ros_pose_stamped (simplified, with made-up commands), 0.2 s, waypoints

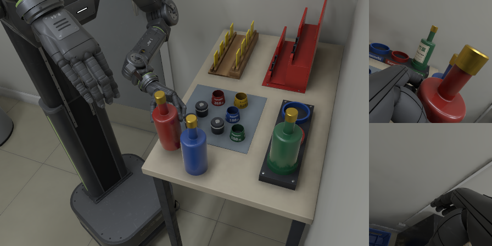R 565 -176 489, 0 0 -100, 100 0 0, 81, tips 13 -10 103, 18 89 104, 3 90 105, -11 90 102, -24 88 86. L 431 52 139, 63 -65 -43, -72 -70 0, 67, tips 8 0 104, 17 -80 107, 3 -78 105, -11 -77 102, -23 -78 90. Base. Camera 984 -358 823, -53 45 -72, 71 69 -9
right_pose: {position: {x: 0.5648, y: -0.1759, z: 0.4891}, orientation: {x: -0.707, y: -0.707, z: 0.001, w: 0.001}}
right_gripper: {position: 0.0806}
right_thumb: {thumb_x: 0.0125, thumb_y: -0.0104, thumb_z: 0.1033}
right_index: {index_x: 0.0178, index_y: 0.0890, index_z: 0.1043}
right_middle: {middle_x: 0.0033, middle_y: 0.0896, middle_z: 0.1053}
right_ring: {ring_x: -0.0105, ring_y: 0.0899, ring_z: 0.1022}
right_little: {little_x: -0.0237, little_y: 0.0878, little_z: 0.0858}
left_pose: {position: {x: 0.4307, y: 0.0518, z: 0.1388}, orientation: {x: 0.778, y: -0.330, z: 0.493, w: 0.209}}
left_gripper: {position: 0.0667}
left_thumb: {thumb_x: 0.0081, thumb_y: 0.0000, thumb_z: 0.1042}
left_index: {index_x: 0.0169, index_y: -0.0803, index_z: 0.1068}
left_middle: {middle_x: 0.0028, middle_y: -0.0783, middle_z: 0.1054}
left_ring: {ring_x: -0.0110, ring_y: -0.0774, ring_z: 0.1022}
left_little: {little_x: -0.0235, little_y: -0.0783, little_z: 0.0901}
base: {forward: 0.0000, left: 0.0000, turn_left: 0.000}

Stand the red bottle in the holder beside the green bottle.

right_pose: {position: {x: 0.5636, y: -0.1759, z: 0.4896}, orientation: {x: -0.707, y: -0.707, z: 0.001, w: 0.001}}
left_pose: {position: {x: 0.4512, y: 0.0934, z: 0.1749}, orientation: {x: 0.786, y: -0.306, z: 0.501, w: 0.193}}
left_gripper: {position: 0.0517}
left_thumb: {thumb_x: 0.0188, thumb_y: -0.0480, thumb_z: 0.0931}
left_index: {index_x: 0.0167, index_y: -0.0628, index_z: 0.1086}
left_middle: {middle_x: 0.0031, middle_y: -0.0671, middle_z: 0.1049}
left_ring: {ring_x: -0.0100, ring_y: -0.0714, ring_z: 0.1022}
left_little: {little_x: -0.0235, little_y: -0.0785, little_z: 0.0901}
base: {forward: -0.0001, left: 0.0001, turn_left: 0.000}
